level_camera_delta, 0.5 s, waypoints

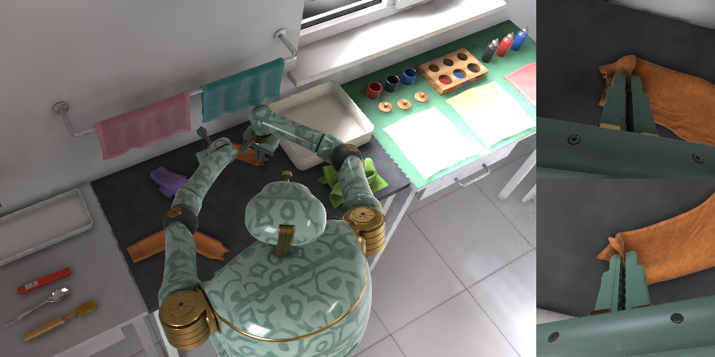R 61 1437 1051, 0 100 0, -89 0 46, 3. L -116 1434 1048, -27 81 52, 88 -1 48, 4. Base. Camera 1451, 5 83 56, 100 -6 0

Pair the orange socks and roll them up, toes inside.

R503485495500500500498 L503485495499500500498 B500500500
